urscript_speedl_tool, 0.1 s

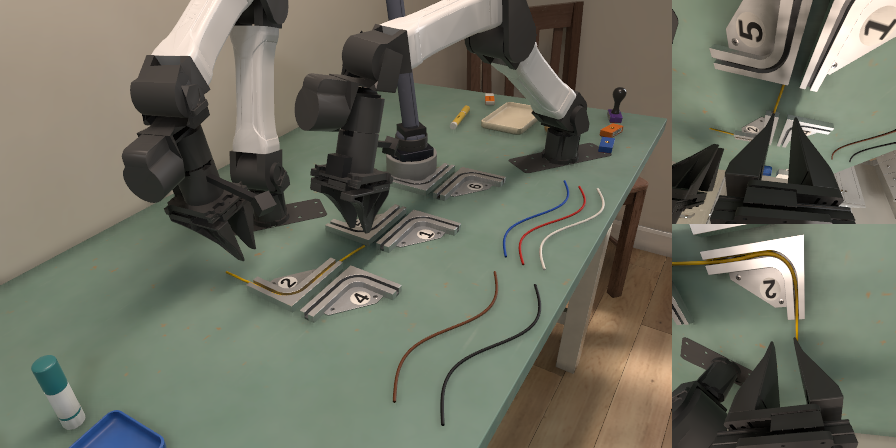R -170 435 640, 9 99 9, -51 13 -85, 25. L 5 434 686, -21 94 -26, 80 2 -59, 25. Camera 491, -4 53 85, 100 8 0

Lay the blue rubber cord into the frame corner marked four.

speedl(in_tool([0.128, -0.090, -0.042, -0.03, -0.01, -0.76]), a=5) # right
rq_move(169) # right
speedl(in_tool([0.084, 0.110, -0.107, -0.02, 0.04, -0.16]), a=5) # left
rq_move(171) # left
